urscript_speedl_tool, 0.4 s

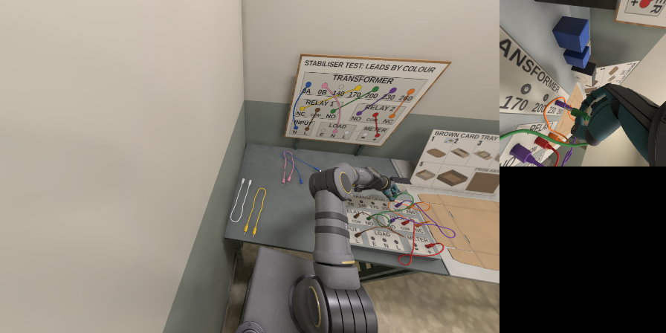R 637 648 357, 57 59 -58, 71 1 70, 2, tips 15 28 90, 17 47 91, 6 37 53. Base. Camera 765, 0 77 64, 100 0 0

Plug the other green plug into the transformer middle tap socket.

speedl(in_tool([0.042, 0.008, 0.039, 0.00, -0.02, 0.01]), a=5)
rq_move(255)
set_thumb([0.000, 0.000, 0.000])
set_index([0.000, 0.000, 0.000])
set_middle([0.000, 0.000, 0.000])
set_base([0.000, 0.000, 0.000])
